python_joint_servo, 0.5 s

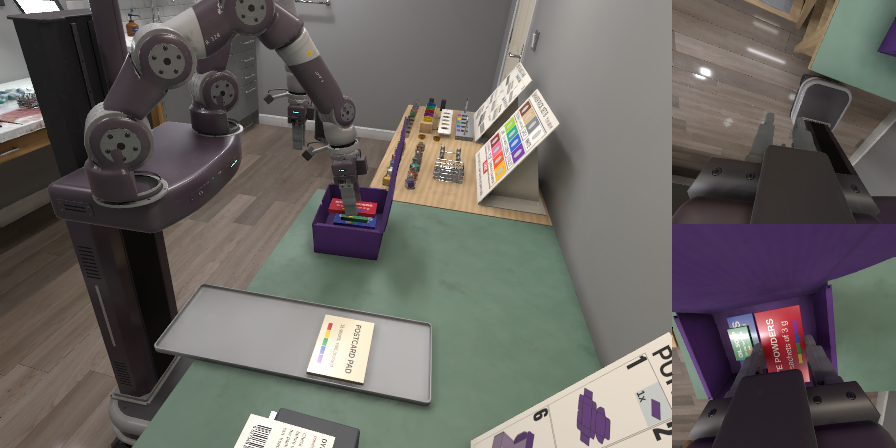R joints -37 35 14 95 -16 27 48, 448 68 102, 22 1 -98, 3 -100 0, 56. L joints 46 8 18 134 1 19 -42, 232 366 125, 0 -1 -100, 8 -100 1, 28. Torso joints 687. Base. Camera 563 -820 574, -15 85 -51, 98 20 5
right.servo_j([-0.642, 0.616, 0.239, 1.650, -0.274, 0.468, 0.842])
right.gripper.move(0.056)
left.servo_j([0.802, 0.145, 0.321, 2.346, 0.010, 0.332, -0.730])
left.gripper.move(0.028)
torso.move(0.687)
base.move(0.000, 0.000, 0.000)

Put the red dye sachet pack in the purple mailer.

right.servo_j([-0.627, 0.727, 0.318, 1.604, -0.377, 0.331, 0.940])
right.gripper.move(0.046)
left.servo_j([0.803, 0.144, 0.321, 2.348, 0.010, 0.331, -0.731])
